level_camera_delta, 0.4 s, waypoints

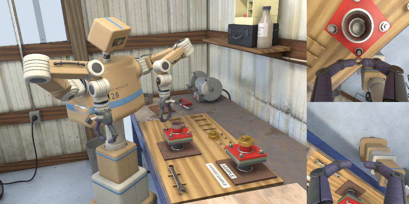R -228 498 1011, 0 100 0, -78 0 63, 24, tips 0 -21 130, 0 20 130. L 33 571 1368, 0 100 0, -55 0 -83, 12, tips 0 16 129, 0 -13 129. Base. Camera 740, -2 32 95, 100 7 0

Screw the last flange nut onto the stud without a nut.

R500500500500500500501t500500500i500500500 L500521498500500500488t500496498i500507497 B500500500
